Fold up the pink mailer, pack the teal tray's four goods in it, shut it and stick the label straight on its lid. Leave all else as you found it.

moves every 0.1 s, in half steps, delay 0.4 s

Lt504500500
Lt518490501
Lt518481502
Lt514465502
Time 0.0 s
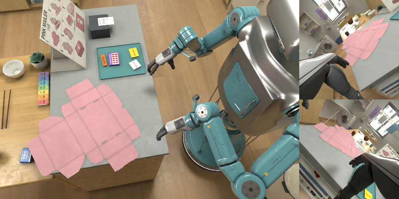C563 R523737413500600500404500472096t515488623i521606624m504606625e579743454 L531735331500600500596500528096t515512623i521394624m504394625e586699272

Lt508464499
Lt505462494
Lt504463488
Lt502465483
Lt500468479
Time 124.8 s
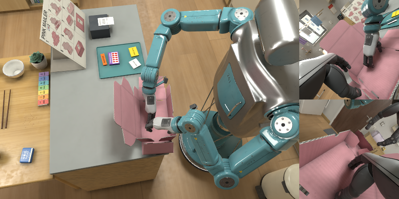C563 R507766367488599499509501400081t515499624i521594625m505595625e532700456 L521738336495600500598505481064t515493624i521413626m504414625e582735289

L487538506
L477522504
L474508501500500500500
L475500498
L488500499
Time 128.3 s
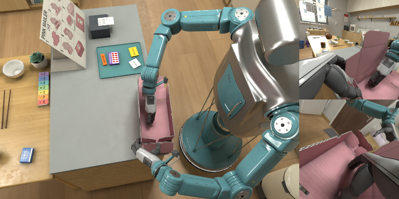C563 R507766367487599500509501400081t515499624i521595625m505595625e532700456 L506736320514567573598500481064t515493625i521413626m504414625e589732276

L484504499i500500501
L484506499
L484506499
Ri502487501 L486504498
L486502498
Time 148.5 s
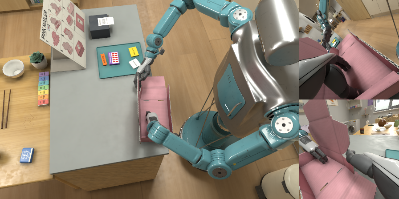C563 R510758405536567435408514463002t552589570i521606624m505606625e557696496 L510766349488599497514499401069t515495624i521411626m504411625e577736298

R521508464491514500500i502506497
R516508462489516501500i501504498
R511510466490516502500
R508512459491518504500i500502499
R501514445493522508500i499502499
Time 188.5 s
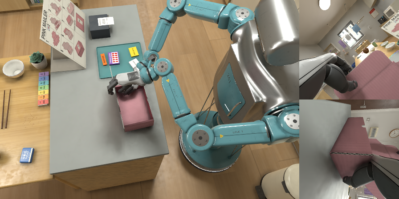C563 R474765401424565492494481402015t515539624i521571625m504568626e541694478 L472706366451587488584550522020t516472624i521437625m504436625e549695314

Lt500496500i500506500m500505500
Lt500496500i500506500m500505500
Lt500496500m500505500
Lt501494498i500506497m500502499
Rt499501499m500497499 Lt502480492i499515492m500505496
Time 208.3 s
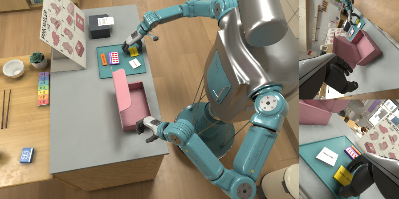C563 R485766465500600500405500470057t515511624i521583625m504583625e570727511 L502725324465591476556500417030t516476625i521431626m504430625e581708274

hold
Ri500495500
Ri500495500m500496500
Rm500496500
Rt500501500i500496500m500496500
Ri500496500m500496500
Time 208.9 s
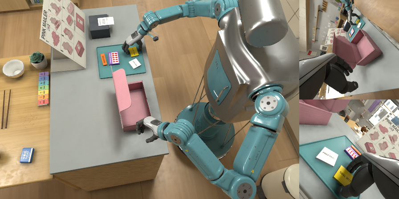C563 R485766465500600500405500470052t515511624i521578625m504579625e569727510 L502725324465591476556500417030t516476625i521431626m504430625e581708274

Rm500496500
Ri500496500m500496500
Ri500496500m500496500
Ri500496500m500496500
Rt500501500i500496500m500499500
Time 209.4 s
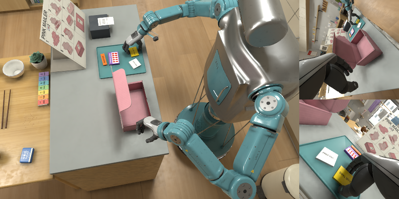C563 R485766465500600500405500470047t515512624i521574625m504573625e569727510 L502725324465591476556500417030t516476625i521431626m504430625e581708274

Ri500496500m500501500
Rt500501500i500495500
hold
Ri500495500
Rt500505500i500498500
Rt500509500i500496499m500498500
Rt500513499i499494498m500497499
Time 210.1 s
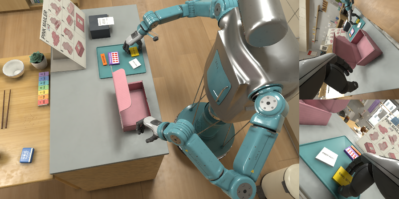C563 R485766465499600500405499470044t515511624i521570625m504570625e570727510 L502725324465591476556500417030t516476625i521431626m504430625e581708274

Ri499492498
Rt501513499i500492498m500496499
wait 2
R501476497
R501444493
R495424480499500503500
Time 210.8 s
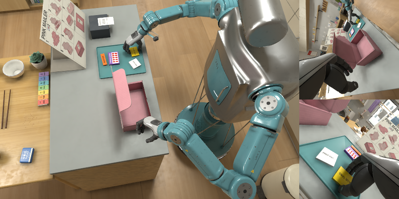C563 R485766465500600500405500470041t515513624i521569625m504569625e570727510 L502725324465591476556500417030t516476625i521431626m504430625e581708274

R496430462499500503500
R490440434498502505500
R485450410497504508500
R486458392498504510500
R488464382498502510500
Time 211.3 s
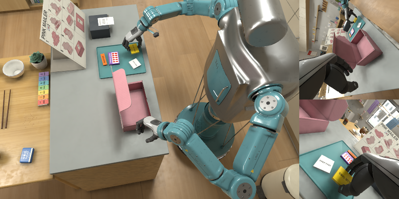C563 R485755462499600500405499470040t515514625i522569625m504569625e567724511 L502725324465591476556500417030t516476625i521431626m504430625e581708274

R495472379497502508500
R503482378496502506500
R513490375498502505500
R520496374500502504500
R524500375499502503500
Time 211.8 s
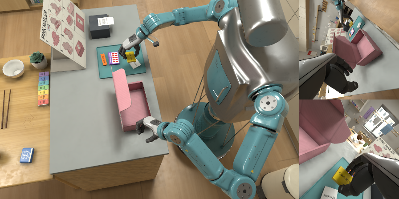C563 R482743436492600498404492473040t515514625i522569625m504569625e552729496 L502725324465591476556500417030t516476625i521431626m504430625e581708274

R525504376499502503500
R525504376499504503500e481496401
R525506376e476482410
R521514383498502501500e485482414
R515528394499502498500e499488417
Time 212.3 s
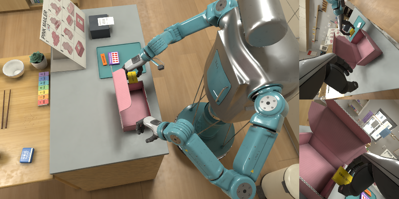C563 R486741402488599497404488475040t515514625i522569625m504569625e541734470 L502725324465591476556500417030t516476625i521431626m504430625e581708274

R506552416502502486500
R494576439504500476500e502486446
R488588464502498481500e498490477
R488584483e505504496
R496564495e511514504
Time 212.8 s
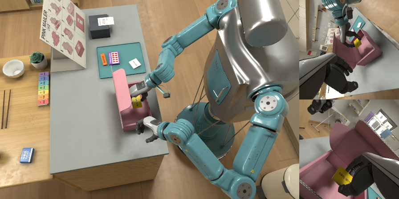C563 R491746372489599498403489478040t515514625i522569625m504569625e537731445 L502725324465591476556500417030t516476625i521431626m504430625e581708274

R500542500
R499520503
hold
hold
Rt501509499i499494499m500497499
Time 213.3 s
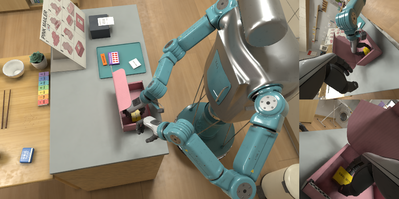C563 R490765364500600500403500477040t515514625i522569625m504569625e539730438 L502725324465591476556500417030t516476625i521431626m504430625e581708274

Rt500503500i500498500m500499500
R501504502502500499500t500499500i500501500m500501500
hold
Rt500498500i500502500m500502500
Rt500498500i500503500m500503500
Rt500494500i500508500m500507500
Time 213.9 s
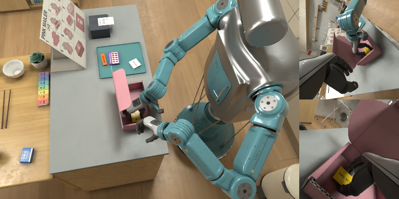C563 R490766364499600500403499477041t515513625i521569625m504569625e539731438 L502725324465591476556500417030t516476625i521431626m504430625e582708274

Rt500489500i500518500m500514500
Rt500482499i500526499m500518500
Rt500481498i499527498m500516500
Rt500493500i499520497m500510500
R498502501t500503500i500502500m500508500
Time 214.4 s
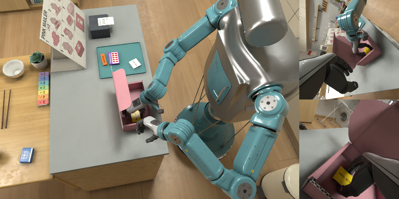C563 R490766365500600500403500477050t515510625i522574625m504575625e539731438 L502725324465591476556500417030t516476625i521431626m504430625e582708274

R499496503t500508501i500493501m501506500
R500464504i500491502m501506500
R502430510i500494501m500502500
R504414527498500505500m500499500
R504420547497502512500m500497500
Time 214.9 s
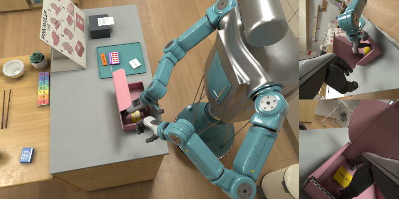C563 R490766365499600500403500477087t515496624i521602624m504593625e539731438 L502725324465591476556500417030t516476625i521431626m504430625e582708274

R500432572497508517500e485500559
R496446592497516517500
R487464607498534510500
R478480616500550500500
R474490620500558496500
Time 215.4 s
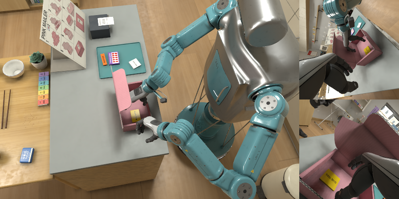C563 R490748372493600498403493479080t515500624i521594625m504595625e536729442 L502725324465591476556500417030t516476625i521431626m504430625e582708274

R473496618502560495500e492488545
R478500600500552496500e455432580
R485504586500544496500e439390596
R489506586500542496500e453392585
R501514594497550493500e474406573
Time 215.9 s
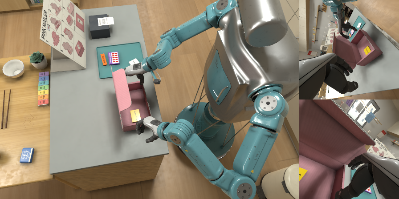C563 R485741401489599501402489517079t515500624i521594625m505594625e536731457 L502725324465591476556500417030t516476625i521431626m504430625e581708274

R513524604493558490500e490422570
R522534611493564490500e506444566
R526536605493562490500e516464559
R519524566495540494500e512478536
R507508525
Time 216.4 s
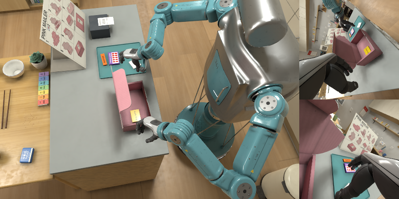C563 R483743426494600503418493558079t515500624i521594625m505594625e526708478 L502725324465591476556500417030t516476625i521431626m504430625e581708274

R501502502
R499500498502500499500
hold
hold
R500532504t500502500i500498500m500498500e501498502
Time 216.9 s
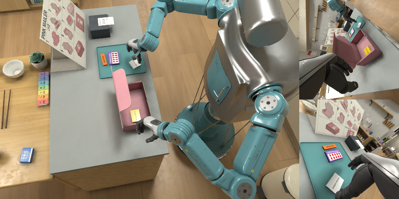C563 R488749444500600500444500583079t515500624i521594625m505594625e528699491 L502725324465591476556500417030t516476625i521431626m504430625e582708274

R502562508t500504500i500495500m500495500e503506503
R501570506t500504500i500495500e504518500
R499564503t500504500i500495500m500495500e505524496
R500550500t500504500i500495500m500495500
R500532500t500504500i500495500m500495500
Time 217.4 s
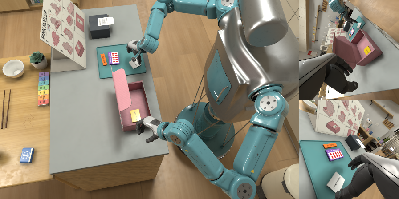C563 R488754444500600501444499583077t515501625i521593625m505593625e528699491 L502725324465591476556500417030t516476625i521431626m504430625e582708274

R502516499t500504500i500495500m500495500
Rt500505500i500495500m500495500
Ri500495500
R500508500t500505500i500495500m500495500
Rt500505500i500495500m500495500
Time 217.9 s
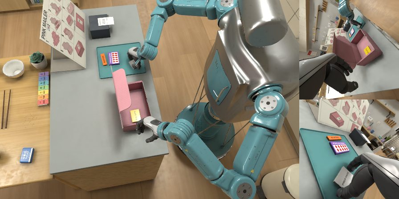C563 R488766445500600500444499583065t515505624i521585625m504586625e529704490 L502725324465591476556500417030t516476625i521431626m504430625e581708274

Rt500505500i500495500
Rt500505500i500495500m500495500
Rt501506500m500496500
R502502499i500495500m500496500
R502476499499500498500t501501500i500495500m500501500
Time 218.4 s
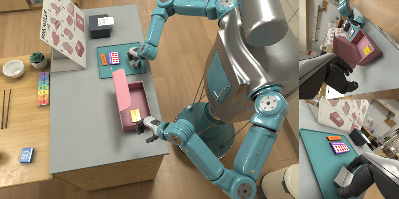C563 R488766445499600500444499583058t515508624i521581625m505579625e529704490 L502725324465591476556500417030t516476625i521431626m504430625e581708274

R499444494i500495500
R494426483500496500500t500504500i500499500m500499500e482452495
R489426467503486501500t500509500i500497500m500497500e472434482
R484434441505466506500t500514499i500495499m500496499e471436469
R479444420509448509500i500494499e473452460
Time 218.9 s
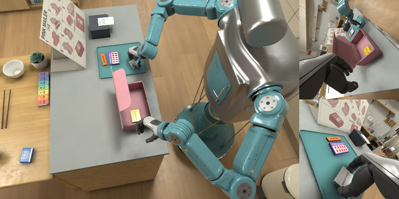C563 R488763445500600500444500583053t515509624i521577625m505577625e529704490 L502725324465591476556500417030t516476625i521431626m504430625e581708274

R481454405509440509500i500492499m500495499e477466454
R485464399508438507500
R494476401505436506500
R508490406500436504500t501512499
R516498409499436503500
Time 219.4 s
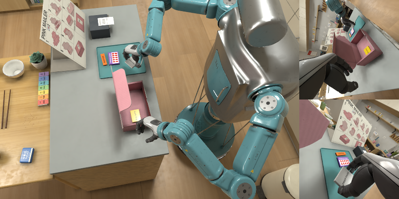C563 R484745430494600504423493563050t515512624i521577625m504577625e523690484 L502725324465591476556500417030t516476625i521431626m504430625e581708274

R519506412499436503500
R516518416499440503500
R511532423499446498500
R501554436500466485500
R493576451502488475500e495528452
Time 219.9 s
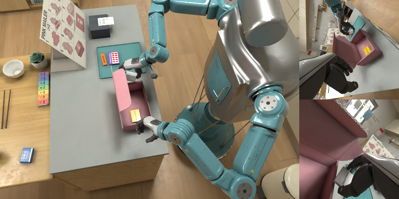C563 R484741405488599502401488509050t515511624i521576626m504577625e519686475 L502725325465591476556500417030t516476625i521431626m504430625e581708274

R488586468502498481500
R491584484
R497564497
R498540501
R500518500
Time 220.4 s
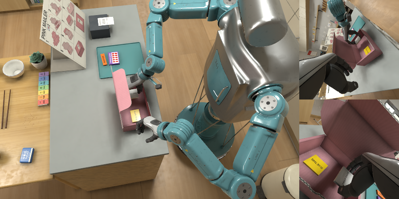C563 R486755387499600500403499477050t515511624i521576626m504577625e518691466 L502725324465591476556500417030t516476625i521431626m504430625e581708274

hold
hold
Rt501509499i500495499m500496499
Rt500503500i500498500m500499500
Rt500499500i500501500m500501500
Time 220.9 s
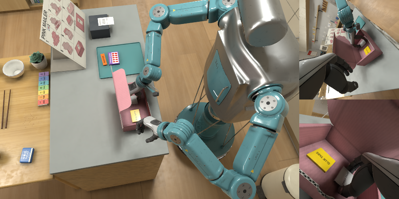C563 R485766386500600500403500477050t515511624i521576626m504576625e519699462 L502725324465591476556500417030t516476625i521431626m504430625e581708274

Rt500499500m500502500
Rt500499500i500502500m500502500
Rt500498500i500503500m500503500
Rt500495500i500509500m500508500
Rt500492500i500515500m500513500
Rt500495500i500515499m500513500
Rt500499500i500511499m500510500
R498496501i500502500m499507500
R501468502t500502500i500497501
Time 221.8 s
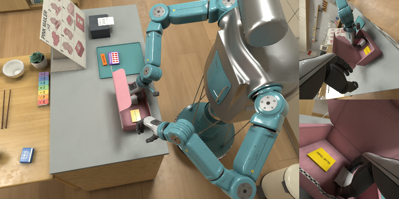C563 R485766386500600500403500477058t515507624i521579625m504580625e519699462 L502725324465591476556500417030t516476625i521431626m504430625e581708274

R502434508t500501500i500495500m500499500e493460514
R505420520499500503500m500496500e494450529
R505422535497502508500i500498500m500495500e498456545
R502432558497502517500
R498440578497500521500
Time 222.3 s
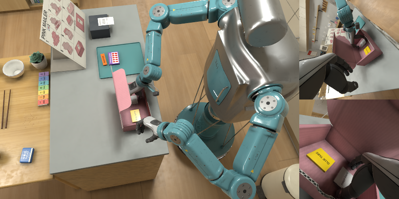C563 R485764386500600500403500478075t515504624i521593625m504595625e519698463 L502725324465591476556500417030t516476625i521431626m504430625e581708274

R490458595497502512500
R479476604500502500500e536476593
R469490606502504495500e540476587
R465498606501504493500e545486579
R457508603503504492500e542490567
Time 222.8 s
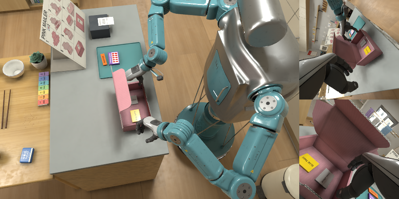C563 R485745398489599498403488478071t515504624i521589625m504590625e520688478 L502725324465591476556500417030t516476625i521431626m504430625e581708274

R448514598503502492500
R437522593502502490500
R431524589500502491500
R427528586501504493500
R431528580501504493500
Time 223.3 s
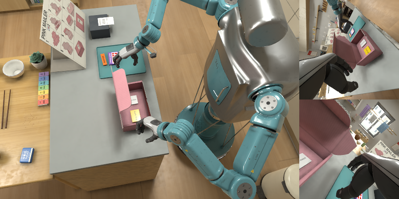C563 R477742426491600498402491481071t515504624i521589625m504590625e531683500 L502725324465591476556500417030t516476625i521431626m504430625e582708274

R456518549
hold
R501500502
hold
R501506502e500494500
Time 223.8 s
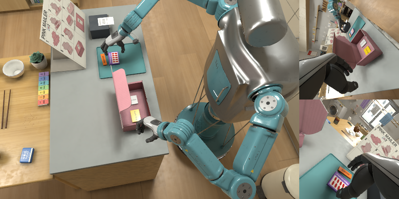C563 R460749450500600500401500483071t515504624i521589625m504590625e535684505 L502725324465591476556500417030t516476625i521431626m504430625e581708274

R508532503
R513556505
R511562506
R503550503
R499538498
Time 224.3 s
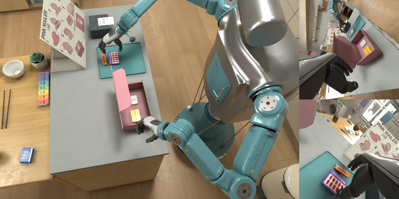C563 R458750452500600500401500484071t515504624i521589625m504590625e534684505 L502725324465591476556500417030t516476625i521431626m504430625e581708274

R500530500
R500516500
hold
R507500501
R514500502
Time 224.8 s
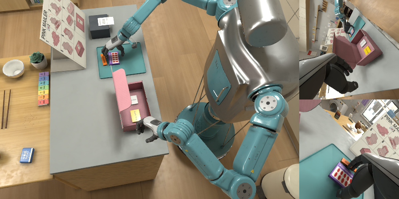C563 R460763453500600500401500484071t515504624i521589625m504590625e534690504 L502725324465591476556500417030t516476625i521431626m504430625e581708274

R517500503
R517500503
hold
R502502499
R490508498
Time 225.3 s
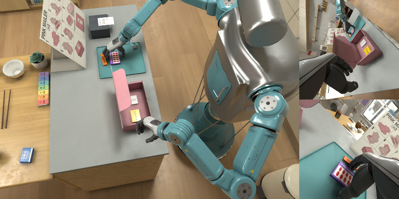C563 R461765453500600500401500484071t515504624i521589625m504590625e535691504 L502725324465591476556500417030t516476625i521431626m504430625e581708274

R481514498
R486510498
R496508500
hold
Rt500502500i500501500m501502501
